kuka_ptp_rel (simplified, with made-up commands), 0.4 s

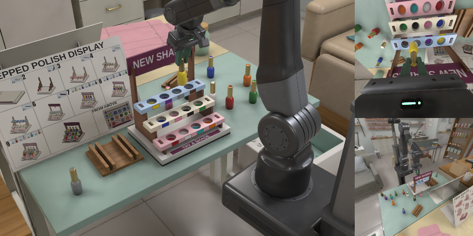R joints -4 18 100 -5 43 14, 515 -51 266, 31 -5 -95, 12 99 -1, 17. Torso joints 539. Base. Camera -408 765 921, 62 -53 -58, -67 -74 -3

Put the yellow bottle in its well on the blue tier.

PTP_REL {A1 -11.37, A2 3.32, A3 -1.93, A4 -4.61, A5 -0.05, A6 14.41}
GRIP(13.1)
